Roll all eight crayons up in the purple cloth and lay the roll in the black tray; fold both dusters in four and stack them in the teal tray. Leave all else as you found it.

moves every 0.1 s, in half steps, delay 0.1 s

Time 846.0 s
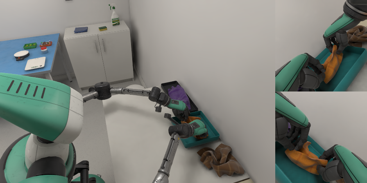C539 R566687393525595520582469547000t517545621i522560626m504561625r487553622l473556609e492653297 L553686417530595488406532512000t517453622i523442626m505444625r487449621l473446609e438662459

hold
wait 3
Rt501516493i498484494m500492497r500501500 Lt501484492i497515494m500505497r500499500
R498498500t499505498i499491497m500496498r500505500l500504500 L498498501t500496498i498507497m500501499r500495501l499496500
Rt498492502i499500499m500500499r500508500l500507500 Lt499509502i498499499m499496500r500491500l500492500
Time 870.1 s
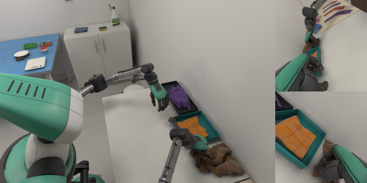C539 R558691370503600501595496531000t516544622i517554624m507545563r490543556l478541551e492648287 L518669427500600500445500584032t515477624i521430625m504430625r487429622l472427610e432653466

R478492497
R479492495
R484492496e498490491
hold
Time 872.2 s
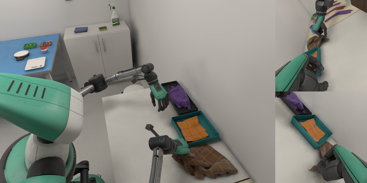C539 R534685362503600502586496551000t515544622i517553624m507545563r490543556l478541551e486646267 L518669427500600500445500584032t515477624i521430625m504430625r487429622l472427610e432652466

R458496486497478503500
R458496486499476504500
R456498485500476502500t503522490
R456498485500478502500
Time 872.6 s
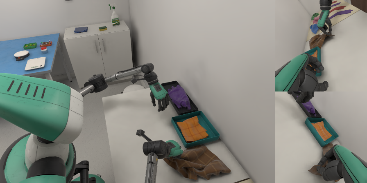C539 R525685359502600501578498563000t515544622i517553624m507545563r490543556l478541551e483647260 L518669427500600500445500584032t515477624i521430625m504430625r487429622l472427610e432652466

R458498486497478503500e485494476
R458498486497476503500t503522489i504477488e485492478
R458500488500476502500
R460500488500478500500
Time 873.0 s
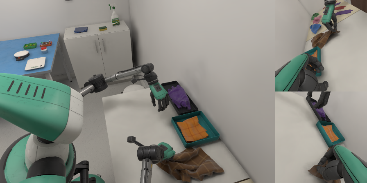C539 R515684355500600500564500577000t515544623i517554624m507545563r490543556l478541551e480646254 L518669427500600500445500584032t515477624i521430625m504430625r487429622l472427610e432652466

R462500489500478500500
R462500489500476502500
R462502489500476502500
R462502489500478502500
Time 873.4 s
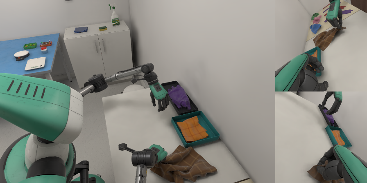C539 R506685353501600500549500587000t516544623i518554624m507545563r490543556l478541551e476647250 L518669427500600500445500584032t515477624i521430625m504430625r487429622l472427610e432652466

R462500489500478502500
R464500489500478500500
R477500494502486500500
R492500498
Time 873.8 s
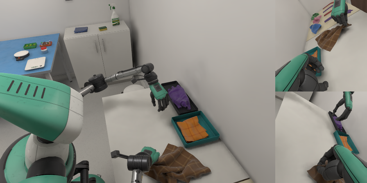C539 R499685351500600499536500593000t516544623i518554624m507545563r490543556l478541551e473647246 L518669427500600500445500584032t515477624i521430625m504430625r487429622l472427610e432652466

hold
hold
hold
hold
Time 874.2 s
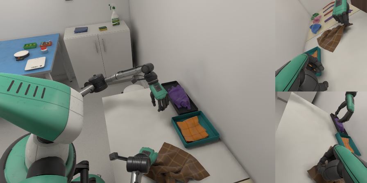C539 R497685350500600500532500595000t515544623i518554624m507545563r490543556l478541551e472648245 L518669427500600500445500584032t515477624i521430625m504430625r487429622l472427610e432652466

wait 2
Lt500502501i500496501m500502499
Lt500512502i499486502m500514490r501509495l501503499
Lt500524501i496474501m501524472r502526479l504519492
Lt500530499i495472498m502521461r502528462l507531475
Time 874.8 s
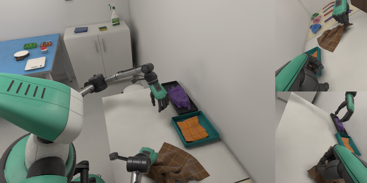C539 R497685350500600500532500595000t515544623i518554624m507545563r490543556l478541551e472647245 L518669427500600500445500584039t515484626i520420627m504439619r488436618l473430609e432652466

Lt501524497i496480496m502512466r500519454l505527459
Lt500513497m501503478r500505469l503513463
Lm500501490r500500485l500502477
Lm500500495r501500495
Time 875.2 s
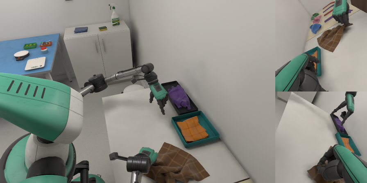C539 R497685350500600500532500595000t515544623i518554624m507545563r490543556l478541551e472647245 L518669427500600500445500584070t515511623i516396624m506457579r489460571l479461569e432652466

Ll500500496
Lr501500499
hold
hold
L506504475500492500500t500492502i499503501
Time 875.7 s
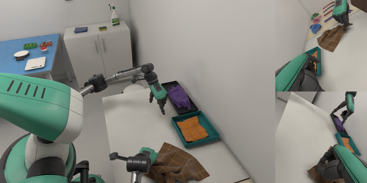C539 R497685350500600500532500595000t515544623i518554624m507545563r490543556l478541551e472647245 L518669427500600500445500584071t515512623i516395624m506457574r490460566l478461560e432652466

L512508449500484500500t500487501i499508501
L516510436499484498500t500484501i500512501
L517510438499484498500t500489500i500512500
L517510440498482500500t500495500i500512500
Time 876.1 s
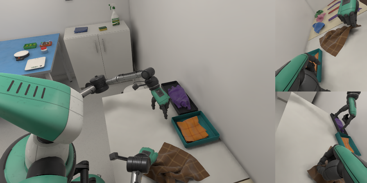C539 R497685350500600500532500595000t515544623i518554624m507545563r490543556l478541551e472647245 L520671418500600499438501579054t515500625i515404625m506457574r490460566l478461560e434653464

L517510440498482500500t500495500i500505500e517498488
L515510438499484498500t500498500i500501500
L514510442499484498500t500491500i500506500m500500499r500499499l501500499
L512514451500486498500t500499500i500503500m500499500l501500500
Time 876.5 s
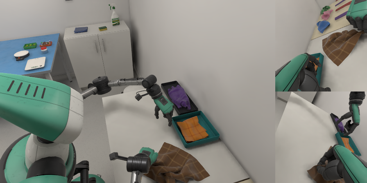C539 R497685350500600500532500595000t515544623i518554624m507545563r490543556l478541551e472648245 L524674405501600499429501570043t515493624i515413625m506457574r490460566l478461560e438654461

L511518464500488498500t500495500i500507500m500499500
L510518467500490500500t500497500i500505500m500500501
L509520469500490500500i500505500r500500501
L509518469498490500500t500497500i500505500
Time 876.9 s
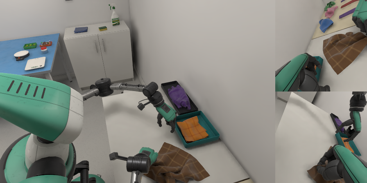C539 R497685350500600500532500595000t515544623i518554624m507545563r490543556l478541551e472648245 L527678395501600499422501562033t515487625i515421625m506456575r490459566l479461560e442655458

L509518469498490500500t500497500i500503500
L509518469500490498500t500496500m500500499
L509520471500490498500t501495499i501506499r500500499
L509520469500490500500t501485497i502516497m500500497r500500497l500500498
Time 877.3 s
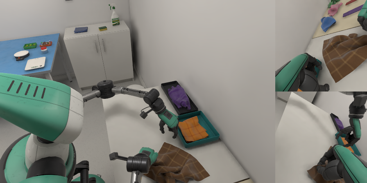C539 R497685350500600500532500595000t515544623i518554624m507545563r490543556l478541551e472648245 L529682388502600499417502556028t515483624i515424625m506456574r490459566l479461560e445656455

L509520471500490500500t500499500i500499500m500500501r499500500l499500500
L507522479m500500501l500500501e509502490
L503524488l500500501
L501526494
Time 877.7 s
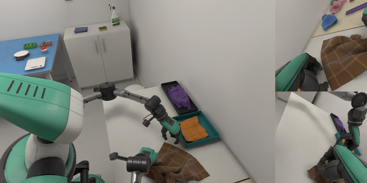C539 R497685350500600500532500595000t515544623i518554624m507545563r490543556l478541551e472648245 L531687383501600499414502551023t515480624i515426625m506456574r490460566l479461560e448658452

L501528494
L503526495t500501500
L503524495
L501520496
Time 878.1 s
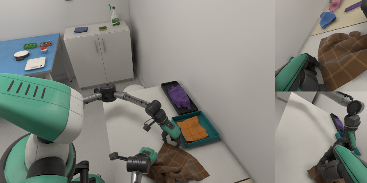C539 R497685350500600500532500595000t515544623i518554624m507545563r490543556l478541551e472648245 L532692382502600499414502551026t515481624i515425625m506456574r490460566l478461560e448660451

L500512500
L500508502
L500508502
hold
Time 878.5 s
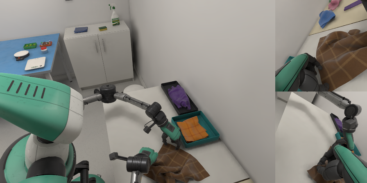C539 R497685350500600500532500595000t515544623i518554624m507545563r490543556l478541551e472647245 L532695382502600499414502551026t515481624i515425625m506456574r490460566l478461560e448661450

L500508500
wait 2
Lt500498500i500502500
Lt500494500i500505500
Lt501483497i501516497m500500497r500500497l501500498
Lt503473493i503525493l501500497
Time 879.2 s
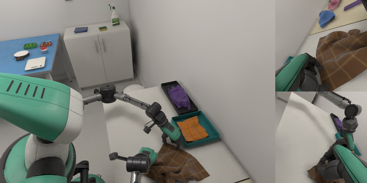C539 R497685350500600500532500595000t515544623i518554624m507545563r490543556l478541551e472648245 L532696382502600499414502551024t515481624i515427625m506456574r490460566l478461560e448661450

Lt503476493i503522493m500500497
Lt501489498i501509498m500500497r500500497l501500497
Lt499499501i499500501m500500497
L500500500t499501501i499498501l500500498
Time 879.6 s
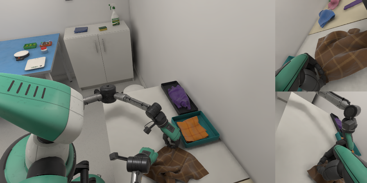C539 R497685350500600500532500595000t515544623i518554624m507545563r490543556l478541551e472648245 L532697382502600499414502551000t517461620i517446621m506456571r490460563l479461557e448662450

Lt499505502i499496502m500501500l501500500
Lt499510503i499491503m500500502r500500502l500500502
Lt499514503i499488503m500499504
Lt499513503i499489502r500500502
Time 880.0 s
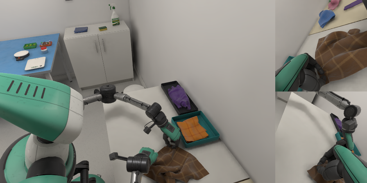C539 R497685350500600500532500595000t515544623i518554624m507545563r490543556l478541551e472648245 L532696382502600499414502551000t516463622i516441623m507457570r490460562l479461556e448662450

Lt499512502i499492501m500500502r500500502l500500502
Lt500510502i499495501m500500502r500500502
Lt500510501r500500502l500500502
Lt500503501i500503500m500500501
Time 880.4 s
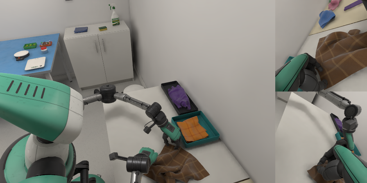C539 R497685350500600500532500595000t515544623i518554624m507545563r490543556l478541551e472648245 L532696382502600499414502551014t515472624i515430626m507456573r490460564l478461558e448662450

Lt500496500i500506499
Lt501487498i501513497m500501498r500499498l501500498
Lt502479494i503519494m500500497r500500497
L502506500t502478493i503519493m500500497r500500497l501499497
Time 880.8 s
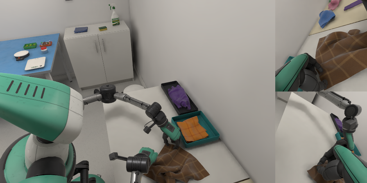C539 R497685350500600500532500595000t515544623i518554624m507545563r490543556l478541551e472648245 L532696382502600499414502551013t515472624i515434625m507456574r490460566l478461559e448661450

Li502513495m500500497r500500497l501500497
Lt501490497i501508497m500500497r500500497l501500498
Lt502488496i502511496m500500497r500500497l500500498
Lt501486495i502513495m500500497r500500497l500500498
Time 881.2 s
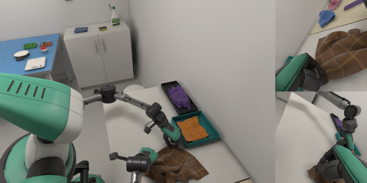C539 R497685350500600500532500595000t515544623i518554624m507545563r490543556l478541551e472648245 L532696382502600499414502551000t516460621i516444622m507456569r490460561l479461555e448662450

Lt502484494i503516494m500500497l500500498
Lt502481492i503518492m500500497r500499498l500499498
Lt503480491i504519491m500500497r500499498
Li504520491l500499499
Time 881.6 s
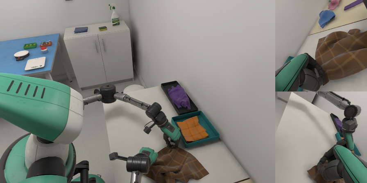C539 R497685350500600500532500595000t515544623i518554624m507545563r490543556l478541551e472648245 L532696382502600499414502551000t516459622i517444623m507456566r490460559l479460553e448662450

L500502500t503480491m500499498r500499499l500499499
Ll500499499
Lt503479491i504521491r499499499
Lr499499499
Lr500499499
L502504500t503477490i504522490
hold
L500504500
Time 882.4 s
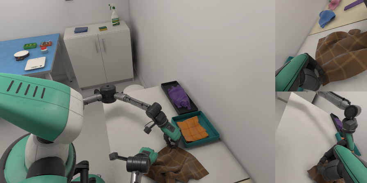C539 R497685350500600500532500595000t515544623i518554624m507545563r490543556l478541551e472648245 L532696382502600499414502551000t516459623i517445624m507455563r490457556l478458551e448662450

hold
Li504523489
hold
L500504500t503476489
L500498500t503476489
L500492500
L500488500
L500484500
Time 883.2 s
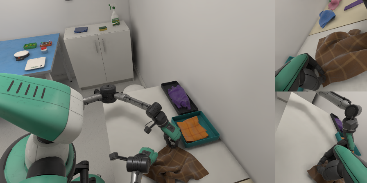C539 R497685350500600500532500595000t515544623i518554624m507545563r490543556l478541551e472648245 L532696382502600499414502551000t515459623i516445624m507455563r490457556l478458551e448661450

L500480502500504500500
L501478502500510500500
L501480502501514502500
L501480502501514502500
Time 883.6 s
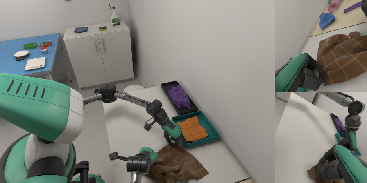C539 R497685350500600500532500595000t515544623i518554624m507545563r490543556l478541551e472648245 L533691382502600499416502554000t515459623i516445624m507455563r490457556l478458551e449660450

L501478502500512500500
L501478502500512500500
L501478504502512500500
L501480504500512502500
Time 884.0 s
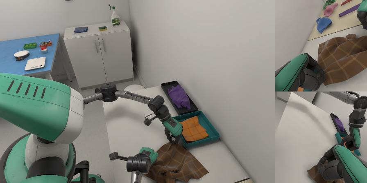C539 R497685350500600500532500595000t515544623i518554624m507545563r490543556l478541551e472648245 L533687382501600499422501562000t515459623i516445624m507455563r490457556l478458551e450658449

L500488502
L500496500500502500500
hold
hold
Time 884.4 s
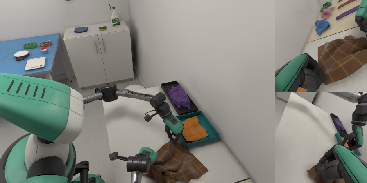C539 R497685350500600500532500595000t515544623i518554624m507545563r490543556l478541551e472648245 L533684383500600499425500567000t515459623i516444624m507455563r490457556l478458551e450657448

hold
hold
hold
hold
hold
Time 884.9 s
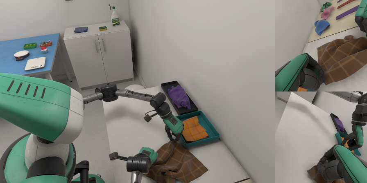C539 R497685350500600500532500595000t515544623i518554624m507545563r490543556l478541551e472648245 L533684383500600499425500567000t515459623i516444624m507455563r490457556l478458551e450657448

hold
hold
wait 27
R492480498498496500500 L499482494500504500500e505486497
R487460495498492500500 L501466488500508500500
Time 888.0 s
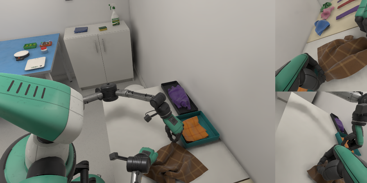C539 R497685350500600500532500595000t515544623i518554624m507545563r490543556l478541551e472648245 L533684383500600499425500567000t515459623i516444624m507455563r490457556l478458551e450657448

R485452494500490500500 L502460484500510500500
R485454494500490500500 L500462484500512500500
R487454495500492500500e499480498 L502460484500512500500
R487454495500492500500 L502460482500510500500
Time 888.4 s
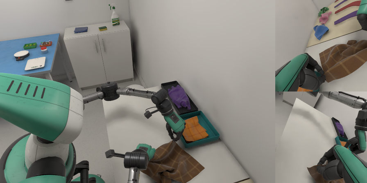C539 R494676349501600500526500597000t515544623i518554624m507545563r490543556l478541551e472645245 L533677380500600499431501572000t515459623i516444624m507455563r490457556l478458551e453653446

R490452491500490502500 L501458478500510500500
R490452489500490502500i503477488 L502458474500512500500
R490452489500490500500 L503458470500512500500
R490452489500490500500 L503458470500512500500
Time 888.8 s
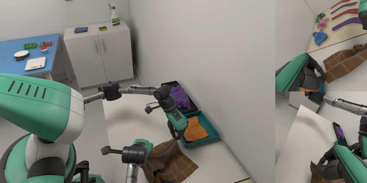C539 R492666348500600500519500598000t515544623i518554624m507545563r490543556l478541551e472641245 L534668375500600499437500578000t515459623i516444624m507455563r490457556l478458551e457649441

R492450490500488500500 L505456470500510498500
R492452490500488500500 L506456468500510500500
R493452488500490502500 L504458468500512500500e512466466
R493454488500490502500 L503460470500512500500
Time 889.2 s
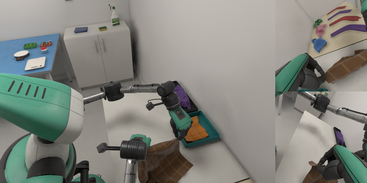C539 R490656346501600500512500599000t515544623i517554624m507545563r490543556l478541551e472639246 L535660369500600500443501582000t515459623i516444624m507455563r490457556l478458551e461644433

R494458490500492500500 L503462472500510500500
R494462492500494500500 L502468474500508500500
R496464491500494500500 L504468474500506498500
R496464491500492500500 L502470474500506500500
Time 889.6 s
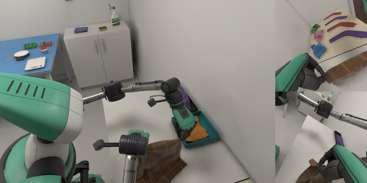C539 R488646343500600500505500600000t515544623i517554624m507545563r490543556l478541551e473636247 L536650362500600500450500587000t515459623i516444624m507455563r490457556l478458551e463638426

R496464491500492500500e502484507 L502470476500508500500
R496464493500494500500e502484507 L502470476500508500500
R496466493500494500500e502484507 L502470476500506500500
R496466491500494500500 L502470474500506498500
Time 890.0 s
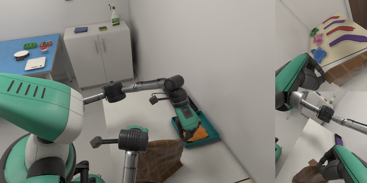C539 R488638341500600500499500600000t515544623i517554624m507545563r490543556l478541551e473634248 L536644356500600500455500589000t515459623i516444624m507455563r490457556l478458551e464633418

R496466491498494501500 L504472474500508500500e498468456
R496466493500494500500 L504470476500508500500e494460455
R497478495500496500500 L499482485e495476476
L499494496
